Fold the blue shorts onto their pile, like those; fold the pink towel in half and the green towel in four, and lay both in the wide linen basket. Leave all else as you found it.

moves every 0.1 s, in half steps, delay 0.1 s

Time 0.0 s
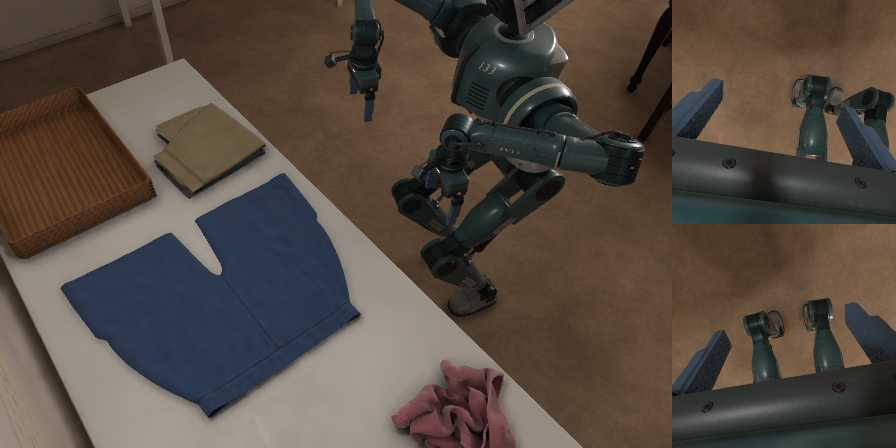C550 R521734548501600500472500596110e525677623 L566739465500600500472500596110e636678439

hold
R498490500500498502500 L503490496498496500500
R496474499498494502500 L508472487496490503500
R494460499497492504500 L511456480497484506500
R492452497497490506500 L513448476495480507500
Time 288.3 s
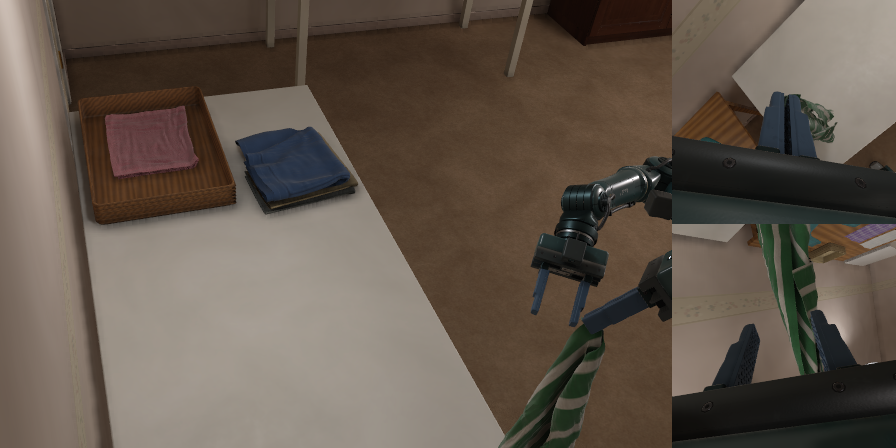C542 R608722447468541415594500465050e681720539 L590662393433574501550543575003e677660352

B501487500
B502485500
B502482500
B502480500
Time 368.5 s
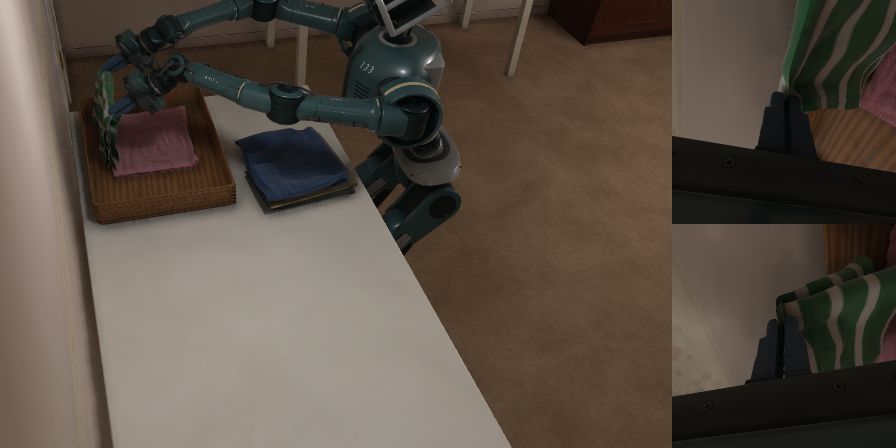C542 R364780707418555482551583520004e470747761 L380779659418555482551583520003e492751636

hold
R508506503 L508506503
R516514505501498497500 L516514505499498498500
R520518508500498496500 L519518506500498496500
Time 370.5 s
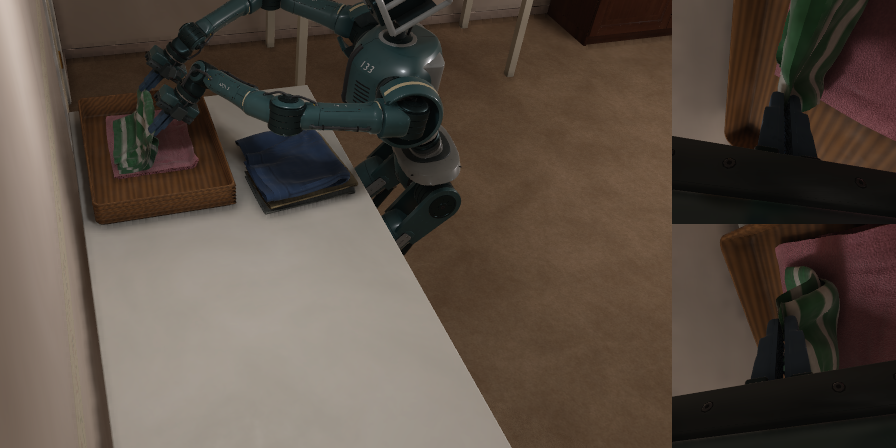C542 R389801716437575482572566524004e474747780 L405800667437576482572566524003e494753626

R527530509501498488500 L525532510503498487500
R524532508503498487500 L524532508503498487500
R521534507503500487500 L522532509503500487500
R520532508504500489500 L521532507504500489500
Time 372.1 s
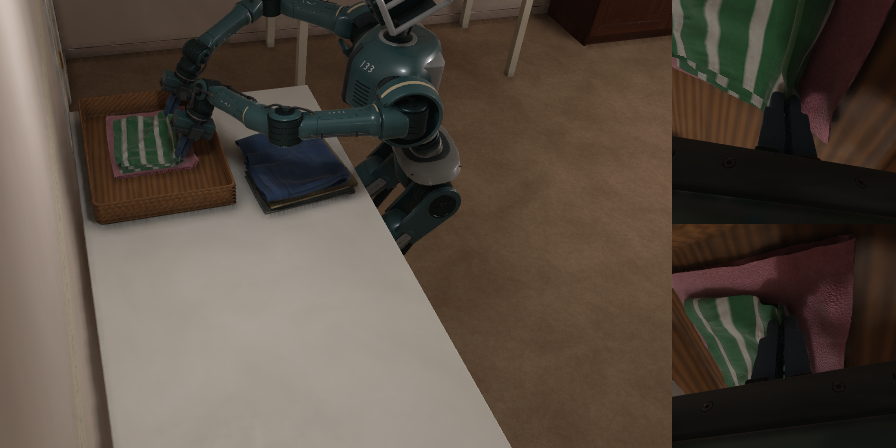C542 R403822721460591487586542528004e474753782 L419821672460591487586542528003e493761627

hold
R503500501500500500512 L503500501500500500513
R505498502500500500522 L505500502500500500523
R506496504 L507498501
R506496504 L507496501
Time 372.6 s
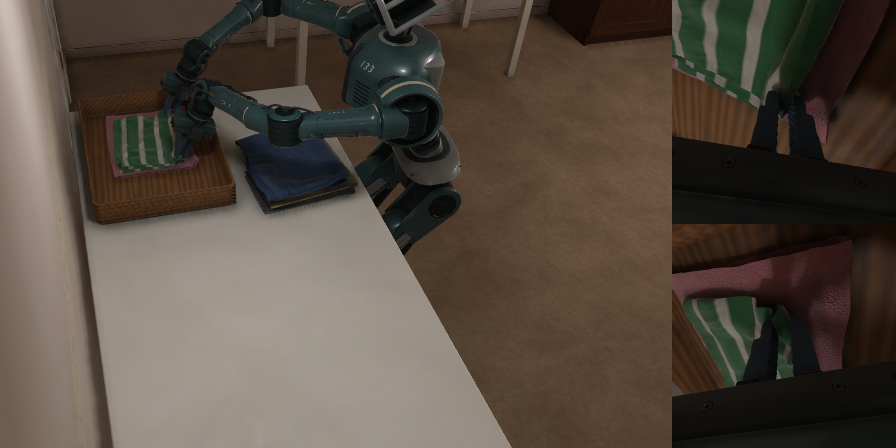C542 R404822721460591487586542528022e474753783 L419821673460591487586542528021e493761626

R508498503 L508498503
R513500503 L512498505
R517500507 L517498507
R522496509 L521496507
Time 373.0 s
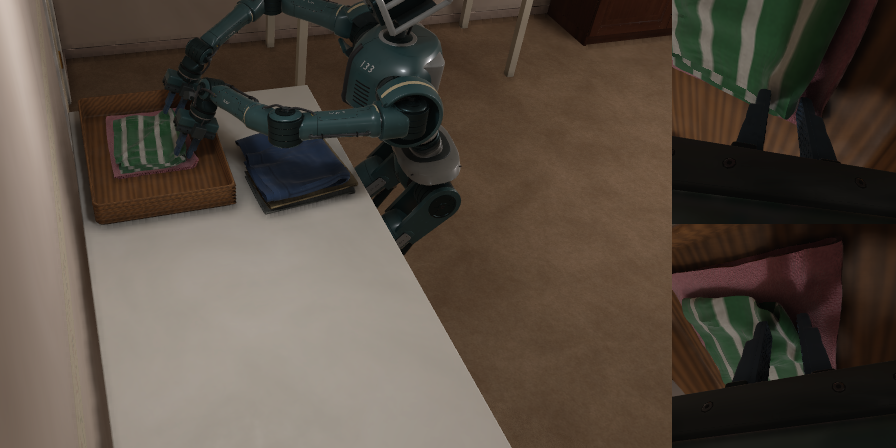C542 R406822722460591487586542528026e475752785 L422821673460591487586542528026e494760625

R525494510e508488516 L524492508
R525492510 L525488510
R524482508 L523482511
R523474506500500500504 L521474507500500500504
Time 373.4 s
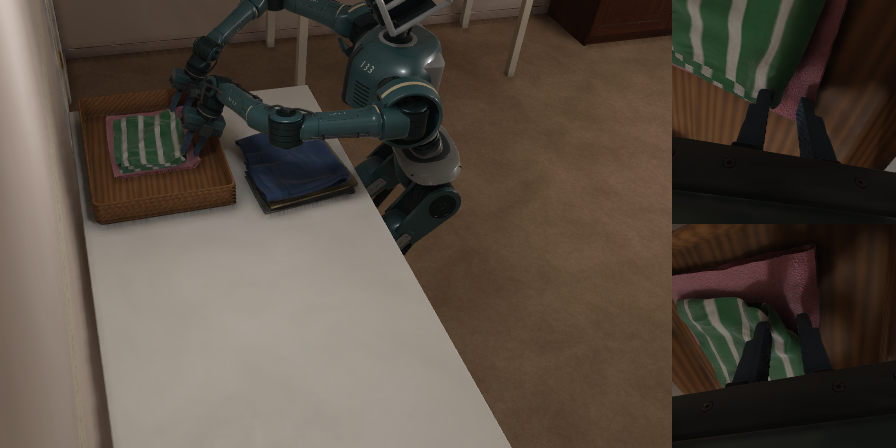C542 R410820723460590487586543528026e477750788 L426819675460591487586542528026e494760623

R520460499 L520462499
R519450493500500500510 L519448493500500500514
R520436490 L517436489e511460477
R520428490499500503512 L517428489499500503511e512454479
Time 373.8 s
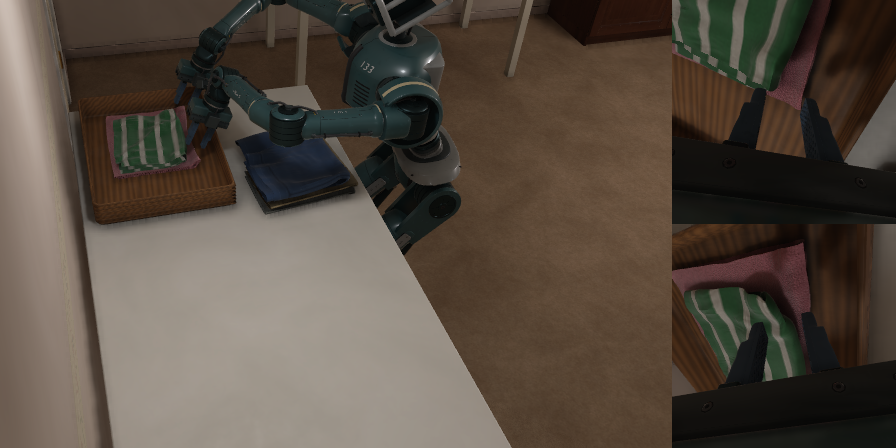C542 R415811723459590487586543528039e480745791 L431810675459590487586543528040e495753619

R521422487500500504500 L520422490500500504500
R521420489500500504511 L521420489500500504511
R521420489498500505500e513462504 L521420489497500504500
R522424491497500504511 L522422491497500504511
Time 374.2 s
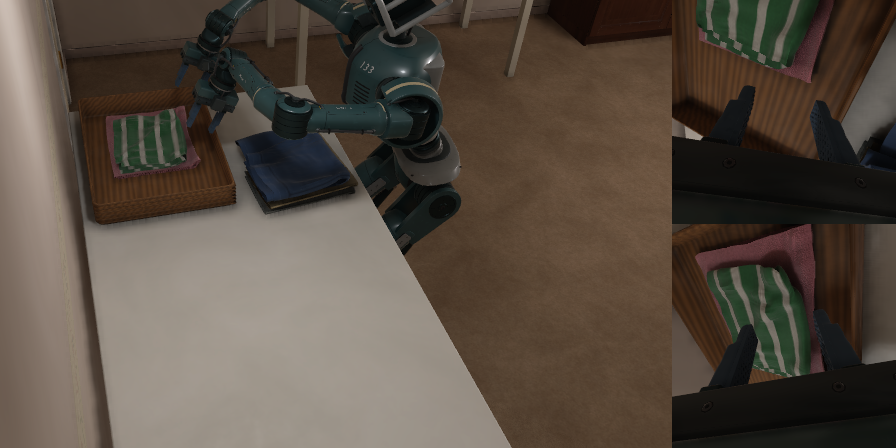C542 R419796721457589486585545528059e482740792 L435795673457589487585545528059e497746616

R522426491497500504500 L523424493497500504500
R524430490499500503500 L521430489497500504500
R522436491500500504500 L521438489500500504500
R521446487500500504500 L520446490500500504500
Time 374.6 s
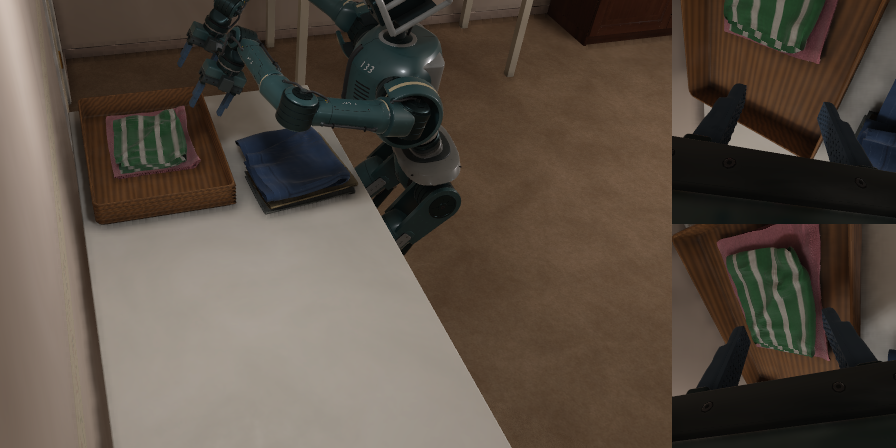C542 R425778719454587485583548527070e485732794 L440778670454587485583549526070e501737612

R516460487499500503500 L516458487
R512472487 L512470487e512480492
R507486492 L507486492
hold
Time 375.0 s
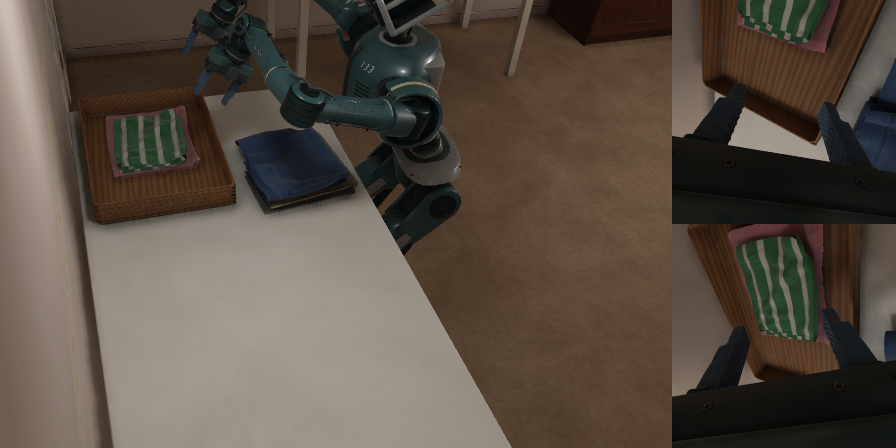C542 R428771717452587485582550527070e486730793 L443770668452587485582550527070e503734610

R500500500
hold
hold
hold
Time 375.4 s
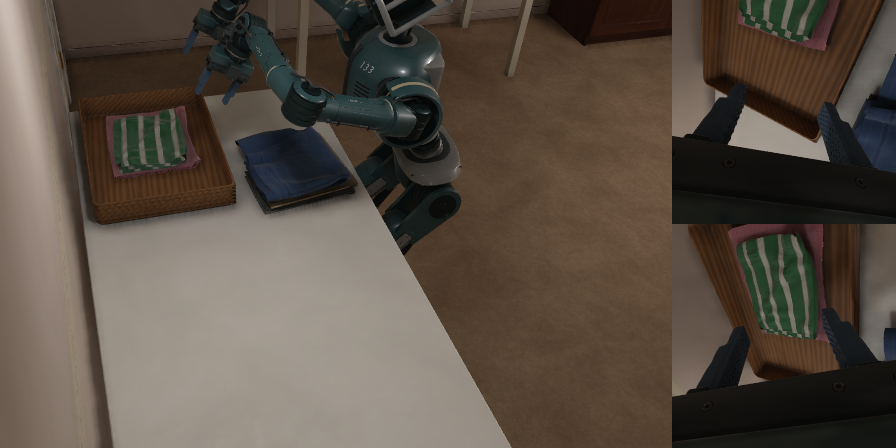C542 R428770716452587485582550527070e486730792 L443770668452587485583550527070e504733610

hold
hold
hold
hold
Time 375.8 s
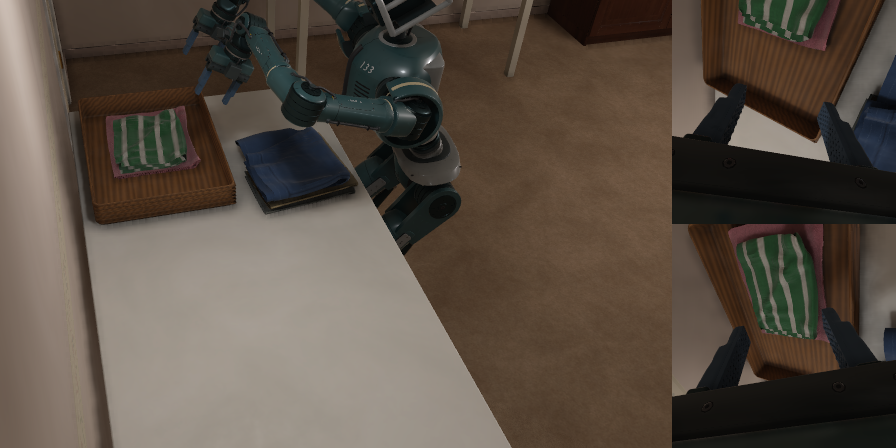C542 R428770716452587485582550527070e486730792 L443770668453587485583550527070e504733610

done
